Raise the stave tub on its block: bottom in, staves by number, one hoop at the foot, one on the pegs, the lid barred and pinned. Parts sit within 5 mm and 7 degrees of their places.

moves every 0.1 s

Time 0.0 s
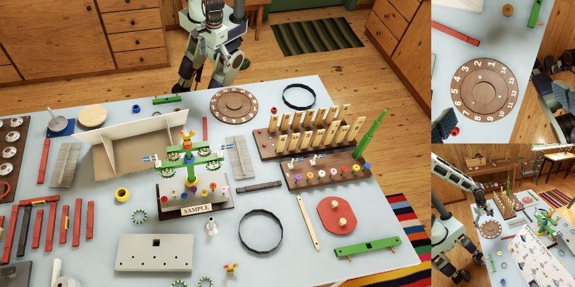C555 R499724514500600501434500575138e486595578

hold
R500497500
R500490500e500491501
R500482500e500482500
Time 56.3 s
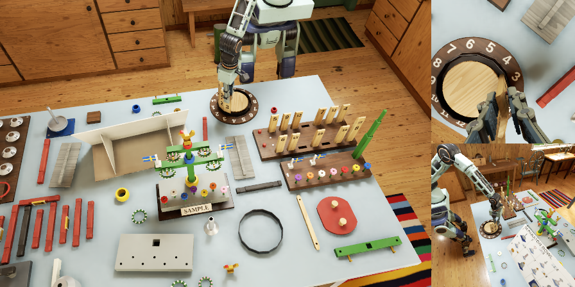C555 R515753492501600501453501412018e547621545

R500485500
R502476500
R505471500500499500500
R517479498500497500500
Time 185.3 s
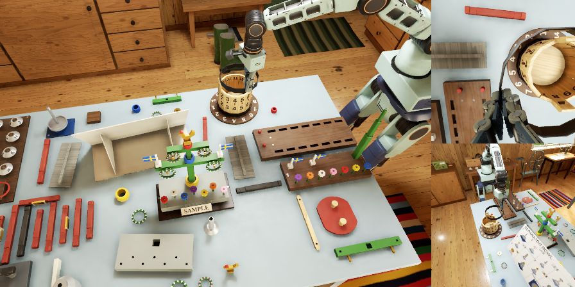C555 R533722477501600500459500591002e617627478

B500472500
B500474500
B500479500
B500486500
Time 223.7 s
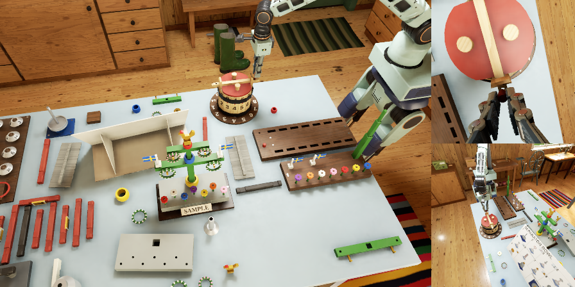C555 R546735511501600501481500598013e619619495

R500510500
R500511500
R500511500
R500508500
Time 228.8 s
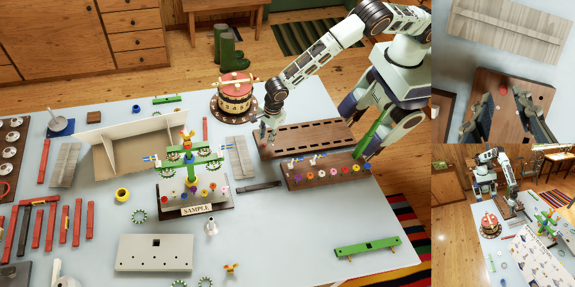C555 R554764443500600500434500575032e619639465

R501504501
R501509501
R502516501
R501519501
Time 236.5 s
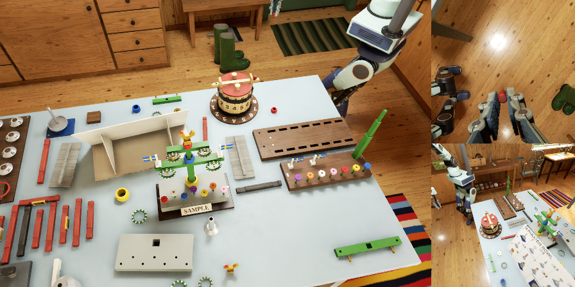C555 R575731622500600500412500548013e642603609

B543492549
B549491557
B555490564
B558490568
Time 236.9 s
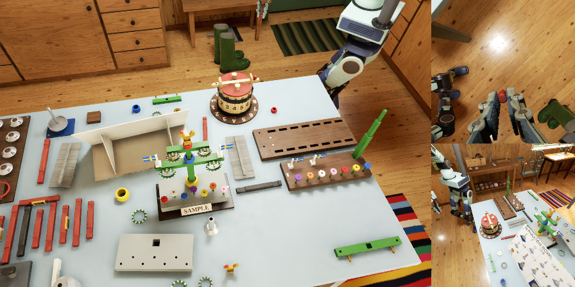C555 R557731617500600500405500532013e626603615

B562490572
B566490576
B568490579
B568490580
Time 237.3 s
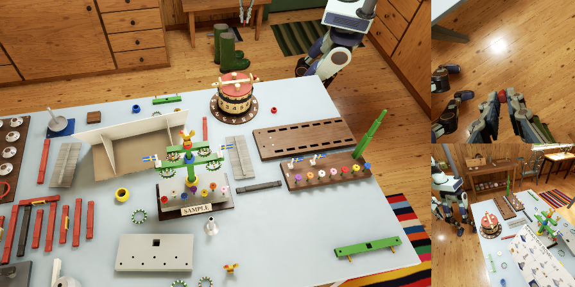C555 R535731605500600500400500509013e603603620

B569490582
B568490580
B566490577
B564490574
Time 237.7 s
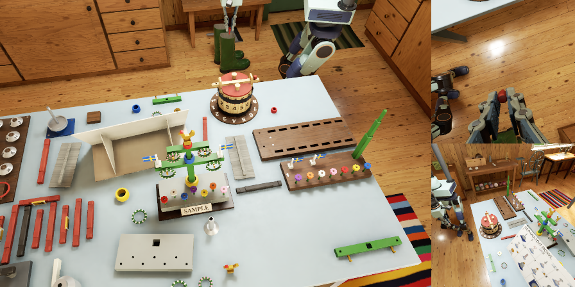C555 R516731587500600500401500484013e578603618

B561490571
B556490566
B551491561
B546492554
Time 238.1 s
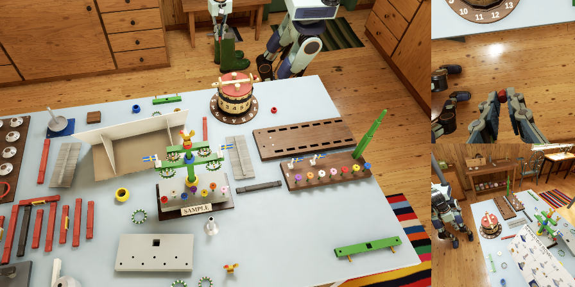C555 R505731570500600500406500465013e558603612

B540493546
B533494538
R501499500499500500500 B524495529
B517496520
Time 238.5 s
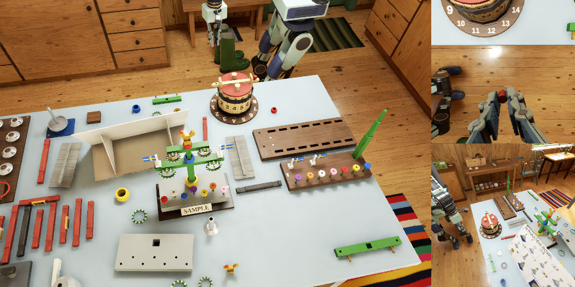C555 R499731560500600499410500455013e547603607

B509498511
hold
hold
hold
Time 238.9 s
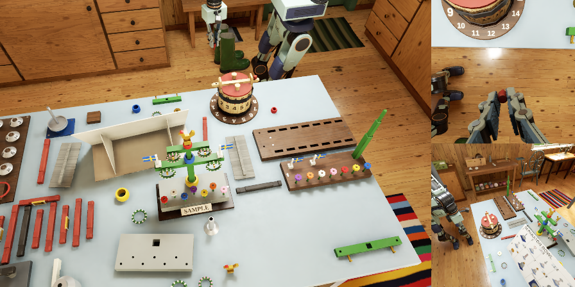C555 R499731559500600499411500454013e546603606

hold
hold
hold
R500499494500496500500
R500499486500491500500
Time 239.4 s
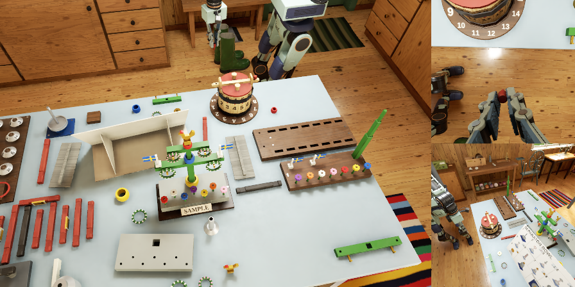C555 R499731558500600499412500452013e546603606

R501498475500484500500
R501497465500477500500
R501496460500473501500
R502497458500472501500
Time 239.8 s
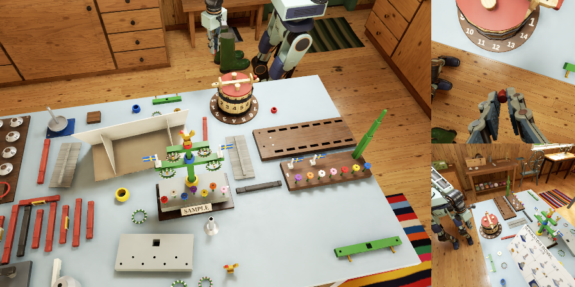C555 R499730544500600499432500427013e543608601

R502497458500473500500
R501496458500473500500
R500496458500472500500
R500497459499473501500
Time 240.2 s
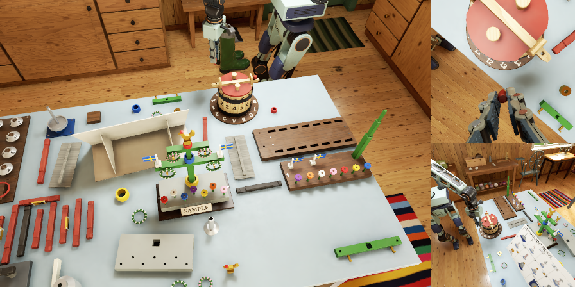C555 R500728526501600500467501405013e539617592

R501497458499472500500
R502497459500473500500
R501502463500476501500
R500507471499480501500
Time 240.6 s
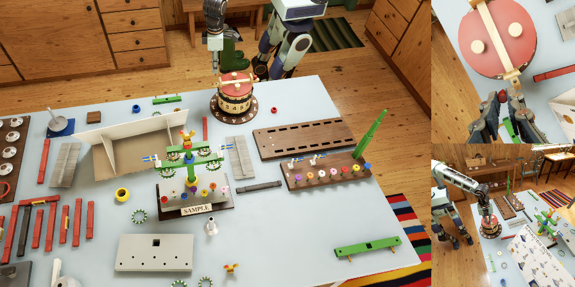C555 R501727508501600501507501400013e537630582

R500510482499488500500
R499511493499495500500
R500508497
hold
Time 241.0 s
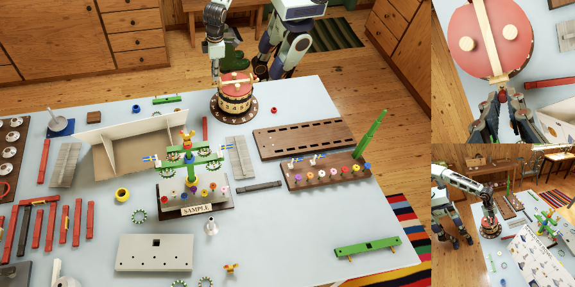C555 R501732503501600500519500402013e537636579

hold
hold
R501503502
R502506503
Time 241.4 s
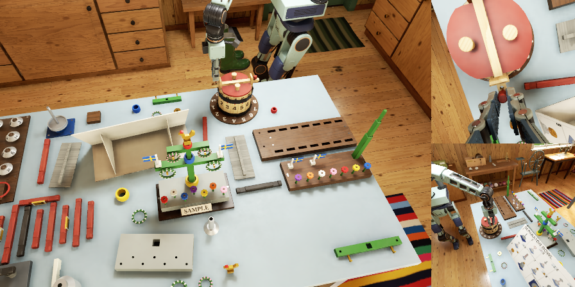C555 R501733503501600500519500402013e537636579

R501507502
R500508500
R500510500
R500511500
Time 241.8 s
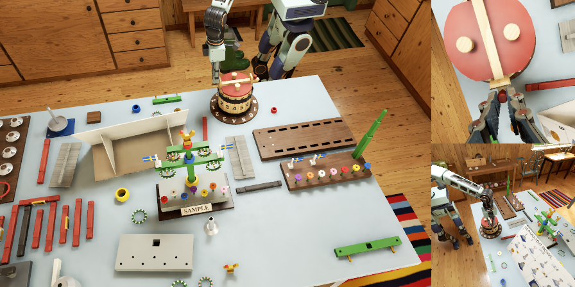C555 R501736503501600500519499402013e536637579

R500511501
R500512500
hold
hold
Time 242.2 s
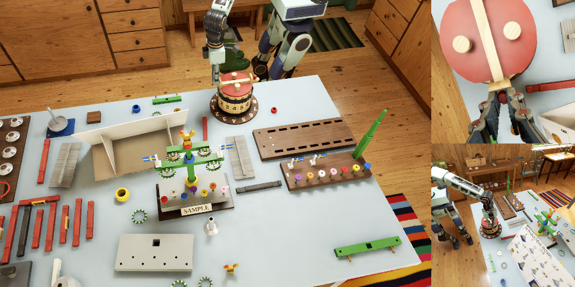C555 R501738503501600499519499402013e536638578

R500503501
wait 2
R500504500
R500505500
R501505501
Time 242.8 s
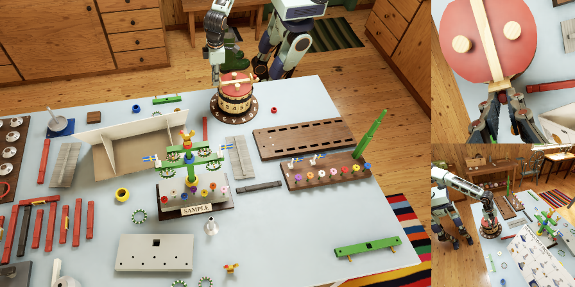C555 R501739503501600499519499402013e536639578

hold
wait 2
R500505500
R500506500
hold
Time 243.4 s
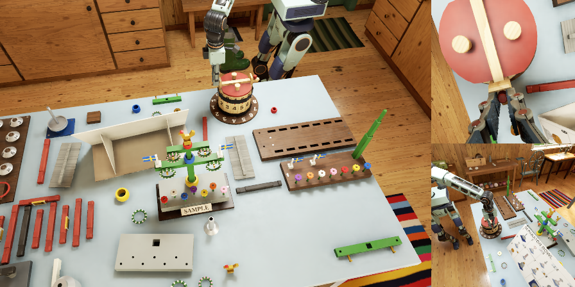C555 R501739503501600499519499402013e536639578

hold
R500504501
R500502501
R500500501
R500498500
R500498500
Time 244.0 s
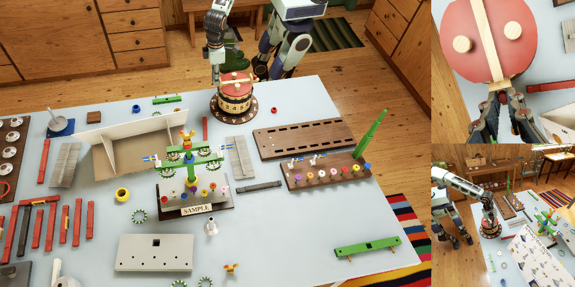C555 R501739504501600500519500402013e536638579

hold
hold
R500499500500500500512
hold
hold
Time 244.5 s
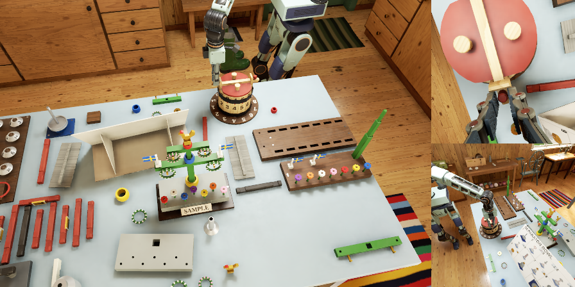C555 R501738504501600500519500402024e536638579

hold
hold
hold
R500495500
R500488500
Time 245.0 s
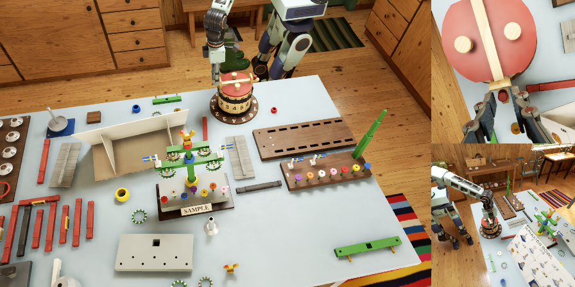C555 R501737503501600500519500402026e536638579

R500476500
R500466500500500500534
R500461500
R501464500
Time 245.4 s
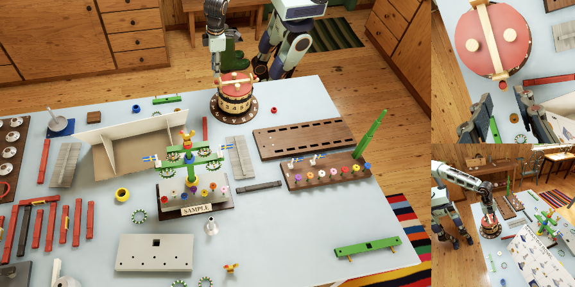C555 R501722503500600499519499402043e538632581

R501473500
R501483500
R500493500
hold
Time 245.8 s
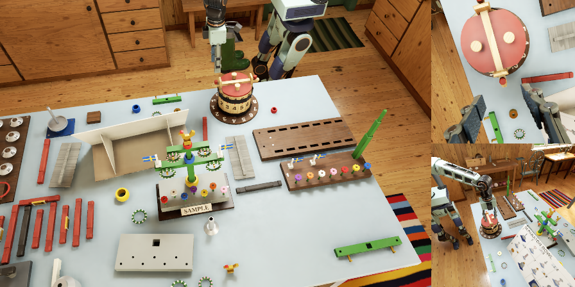C555 R501716503501600499519499402059e539629582

hold
hold
hold
hold
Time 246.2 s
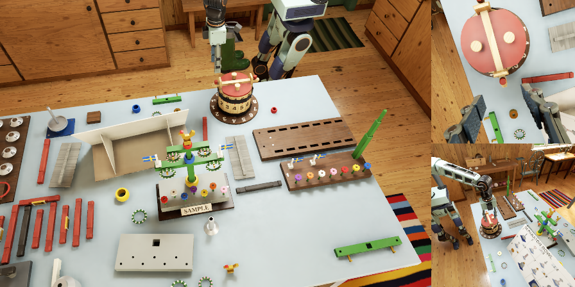C555 R501716503501600500519500402060e539629581

hold
hold
hold
hold
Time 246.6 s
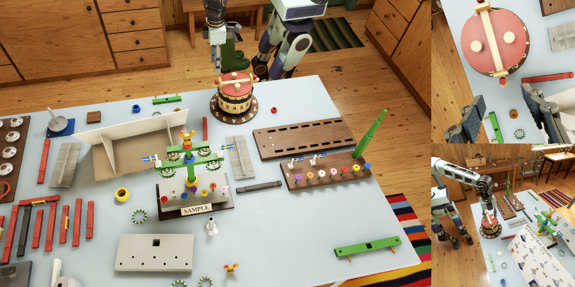C555 R501716503501600500519500402060e539629581

done
